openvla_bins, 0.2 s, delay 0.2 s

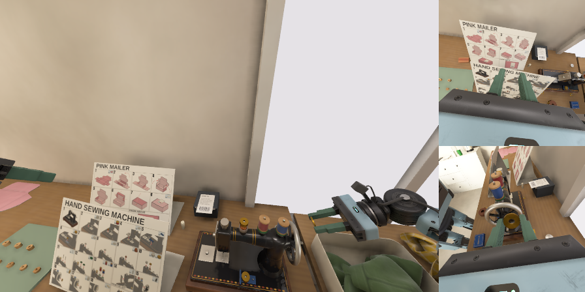R 294 234 446, -88 36 31, 12 -47 88, 33. L -407 68 332, 17 35 92, 97 12 -22, 30. Base. Camera 1465, 0 -89 -45

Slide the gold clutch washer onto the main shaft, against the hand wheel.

123 146 129 129 115 158 65 128 128 128 128 128 128 69 128 128 128
